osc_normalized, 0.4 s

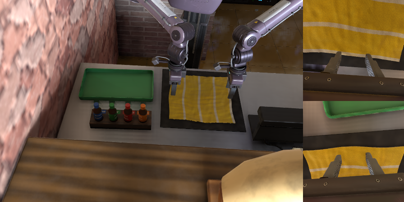R 541 37 53, 1 0 -100, -96 -27 -1, 55. L 477 280 54, 0 0 -100, -97 -25 0, 55. Base. Camera 1443 202 991, -64 -19 -75, -31 95 3

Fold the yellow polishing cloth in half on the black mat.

[-0.010, 0.014, -0.003, -0.003, 0.014, -0.018, 0.00, 0.000, 0.000, 0.000, 0.000, 0.000, 0.000, 0.01, 0.000, 0.000, 0.000]
